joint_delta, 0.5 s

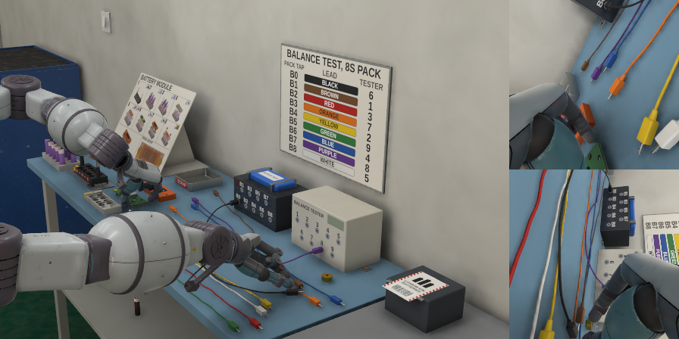R joints -24 94 47 100 83 -13 -55, 795 -607 45, 69 -40 -61, 55 83 8, 6, tips 21 39 153, 24 76 155, 9 54 93. L joints 128 26 -100 108 46 -101 71, 761 51 21, 3 50 -87, -100 1 -3, 40, tips 21 -14 153, 22 -94 155, 9 -55 83. Torso joints 275. Base. Camera -26 -1702 763, 53 78 -32, 83 -56 0

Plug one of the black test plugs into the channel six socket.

R499501499499500501500501t500500500i500500500m500500500 L519486519494524482490496t500495500i499498500m500500507 B500500500
